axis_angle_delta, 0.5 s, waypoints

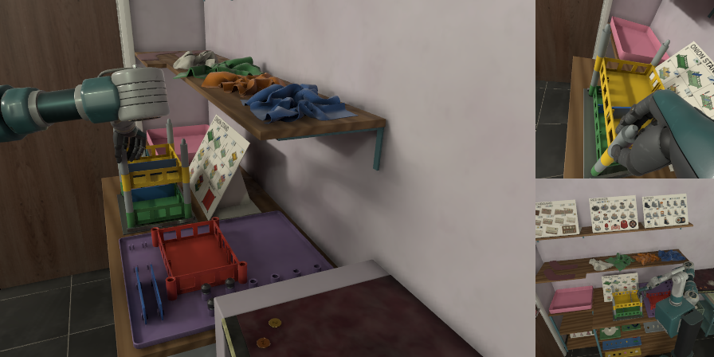R 431 19 253, -15 23 -96, 77 63 3, 15, tips 15 31 124, 21 60 126, 4 62 125, -12 55 121, -28 57 109. Base. Camera -66 -1144 679, 64 67 -38, 73 -69 1

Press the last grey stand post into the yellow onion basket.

position: 0.0 -0.1 -1.7; rotation: -0.55 0.78 -0.29 0.2; gripper: 0.0; thumb: 0.2 3.0 -1.3; index: 0.0 -1.8 -0.7; middle: 0.1 -1.1 -0.5; ring: 0.0 0.1 0.0; little: 0.0 0.0 0.0
base: 0.0 0.0 0.0
